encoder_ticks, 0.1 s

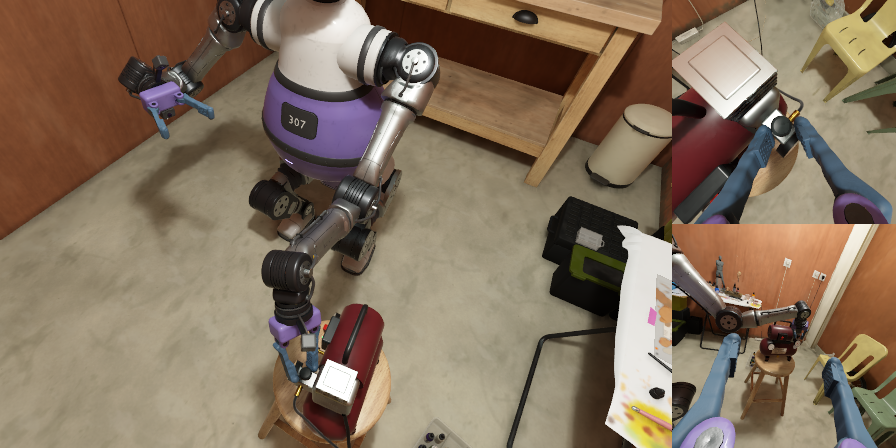R joints 14 39 -6 127 105 -57 137, 412 -131 871, 24 97 -8, 97 -24 4, 100. L joints 46 -1 4 67 -24 -88 -120, 682 349 668, 38 37 -85, 88 -42 21, 27. Torso joints 16. Camera 877 495 1415, -56 -28 -78, -50 86 5
2208,2497,1976,3492,3246,1402,3608,100,2571,2033,2096,2815,1769,1046,683,27,16

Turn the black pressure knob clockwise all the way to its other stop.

2208,2497,1976,3492,3247,1402,3608,100,2606,2018,2096,2750,1711,1032,798,27,16
